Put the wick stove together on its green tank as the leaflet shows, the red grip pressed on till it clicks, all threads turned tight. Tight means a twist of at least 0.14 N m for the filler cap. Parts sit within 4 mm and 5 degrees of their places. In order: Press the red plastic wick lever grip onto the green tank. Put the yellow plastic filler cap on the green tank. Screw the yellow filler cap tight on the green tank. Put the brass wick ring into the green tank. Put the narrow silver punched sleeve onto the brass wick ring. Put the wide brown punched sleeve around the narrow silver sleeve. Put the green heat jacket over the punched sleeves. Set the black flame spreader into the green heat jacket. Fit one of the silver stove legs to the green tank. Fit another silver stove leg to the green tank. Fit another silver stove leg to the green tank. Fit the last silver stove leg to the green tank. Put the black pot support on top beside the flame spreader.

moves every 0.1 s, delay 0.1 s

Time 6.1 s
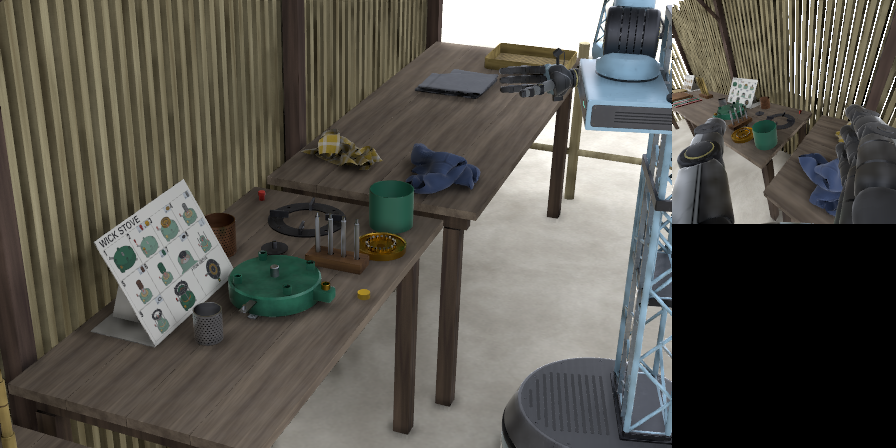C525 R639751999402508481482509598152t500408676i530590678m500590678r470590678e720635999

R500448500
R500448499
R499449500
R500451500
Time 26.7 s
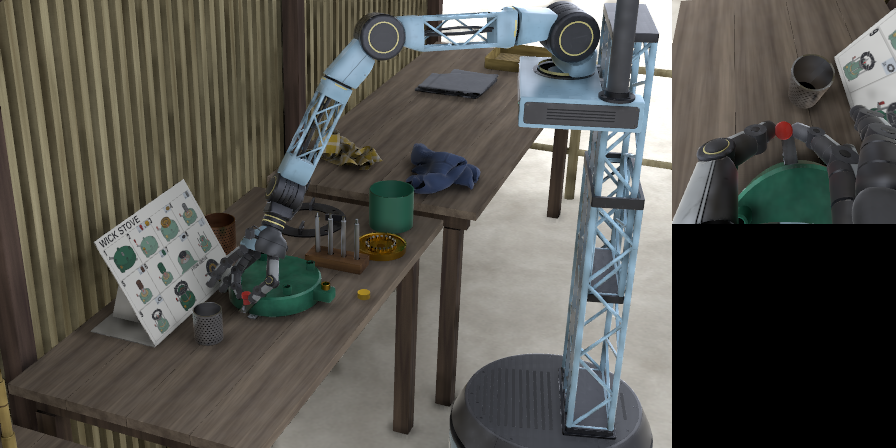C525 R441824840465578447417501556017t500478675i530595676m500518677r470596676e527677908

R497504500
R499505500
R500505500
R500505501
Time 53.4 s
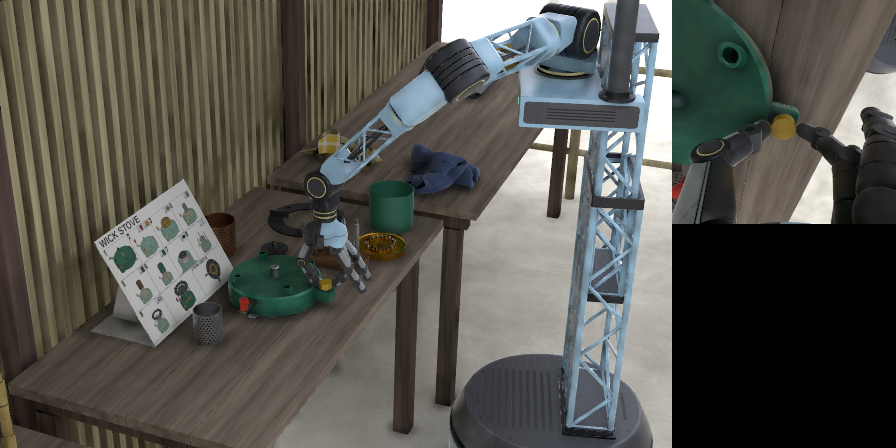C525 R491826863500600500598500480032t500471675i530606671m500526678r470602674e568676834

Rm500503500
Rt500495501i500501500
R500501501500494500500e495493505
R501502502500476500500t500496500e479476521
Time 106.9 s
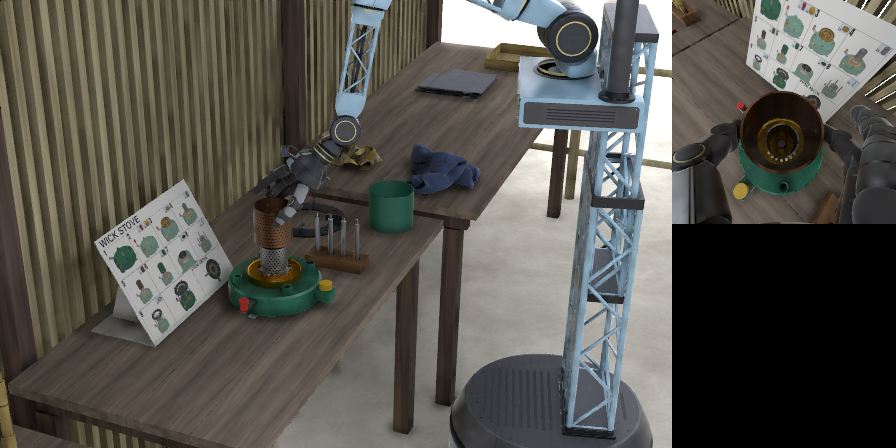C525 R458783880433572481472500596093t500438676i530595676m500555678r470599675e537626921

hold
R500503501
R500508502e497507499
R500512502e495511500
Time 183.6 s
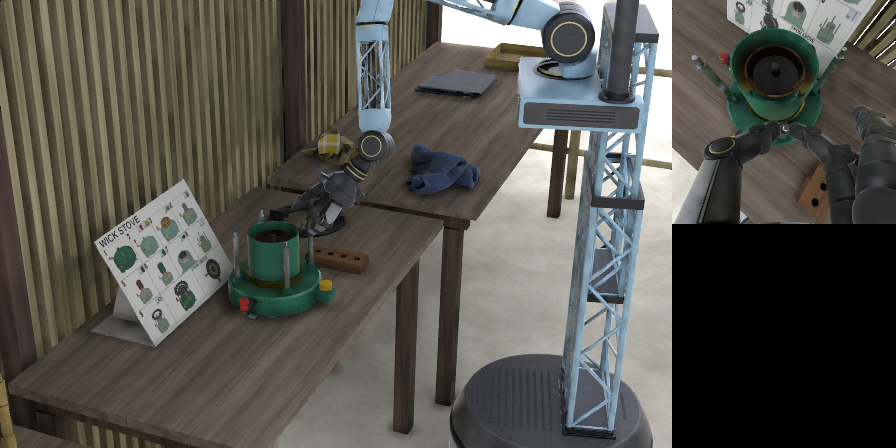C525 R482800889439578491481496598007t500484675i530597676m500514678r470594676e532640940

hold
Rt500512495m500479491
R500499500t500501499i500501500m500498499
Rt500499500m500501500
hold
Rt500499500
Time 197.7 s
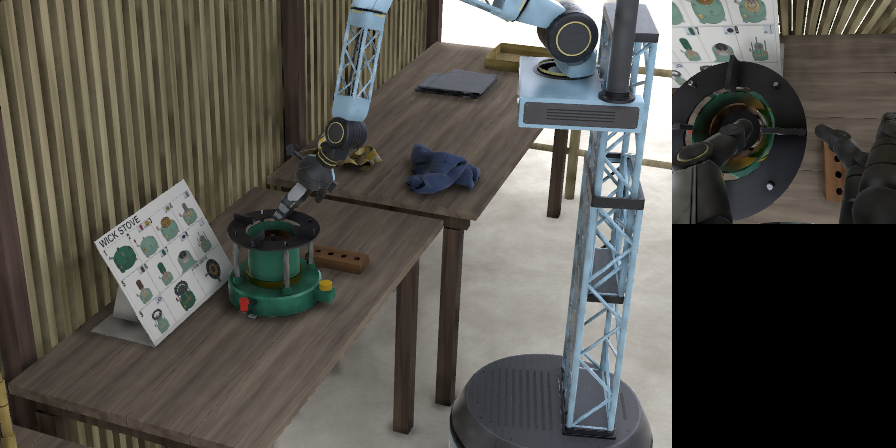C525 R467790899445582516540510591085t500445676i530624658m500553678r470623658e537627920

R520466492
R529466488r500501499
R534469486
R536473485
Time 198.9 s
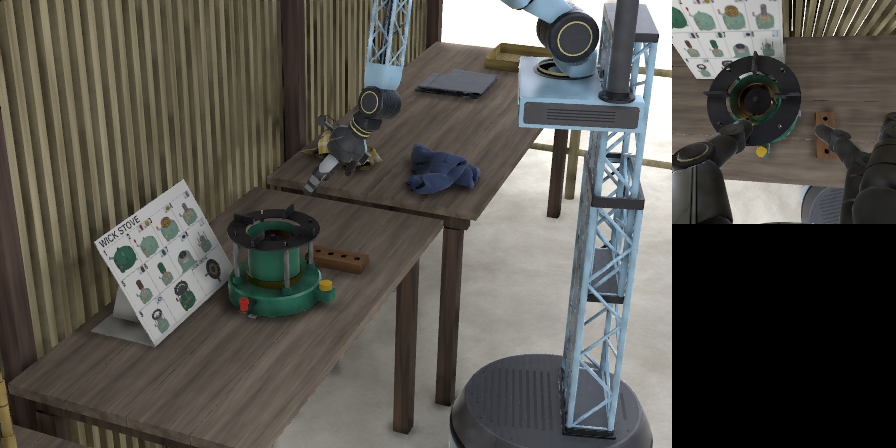C525 R488768891445582516540510591085t500445676i530625657m500553678r470623658e551604916

hold
hold
hold
hold
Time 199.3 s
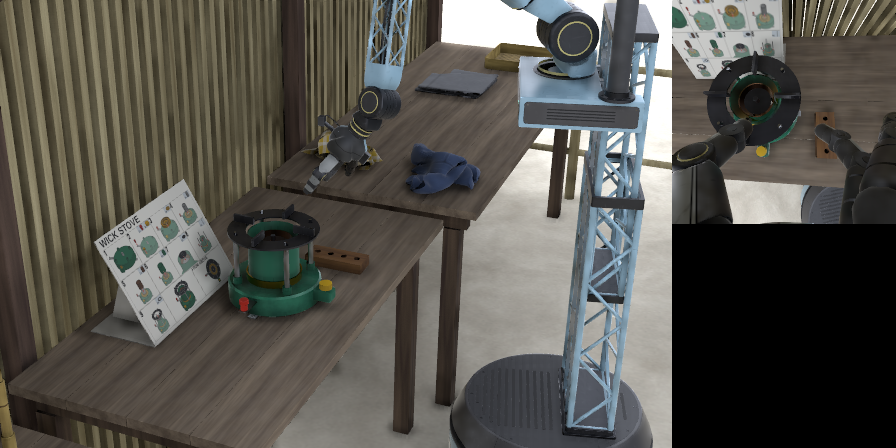C525 R488768891445582516540510591085t500445676i530625657m500553678r470623658e551604916

done
